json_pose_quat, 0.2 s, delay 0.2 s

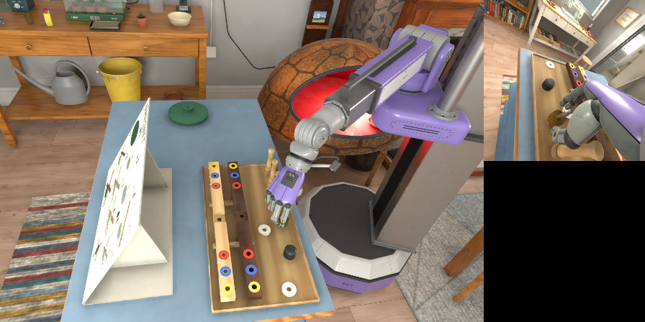R 394 603 52, 0 0 -100, 30 96 0, 43, tips 15 19 122, 24 76 123, 6 77 123, -9 32 79, -18 32 70. Camera 427 1177 730, 13 -73 -67, -97 -24 8
{"arm": {"position": [0.394, 0.603, 0.052], "rotation": [0.000, -0.149, -0.989, 0.000], "gripper": 0.043, "thumb": [0.015, 0.019, 0.122], "index": [0.024, 0.076, 0.123], "middle": [0.006, 0.077, 0.123], "ring": [-0.009, 0.032, 0.079], "little": [-0.018, 0.032, 0.070]}}

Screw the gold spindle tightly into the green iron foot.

{"arm": {"position": [0.394, 0.603, 0.034], "rotation": [0.000, -0.150, -0.989, 0.000], "gripper": 0.028, "thumb": [0.015, 0.025, 0.122], "index": [0.024, 0.065, 0.123], "middle": [0.006, 0.069, 0.123], "ring": [-0.009, 0.031, 0.078], "little": [-0.018, 0.033, 0.071]}}
